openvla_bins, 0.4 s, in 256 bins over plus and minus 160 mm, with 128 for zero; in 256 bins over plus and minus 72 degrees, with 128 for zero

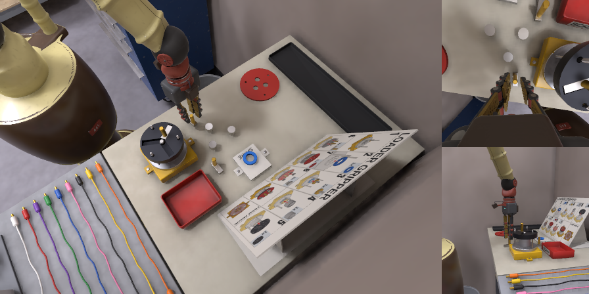R -93 -102 844, 6 42 91, -66 70 -28, 24. Base. Camera 784, -5 -41 -91

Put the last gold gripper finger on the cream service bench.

118 116 78 131 146 166 47 128 128 128
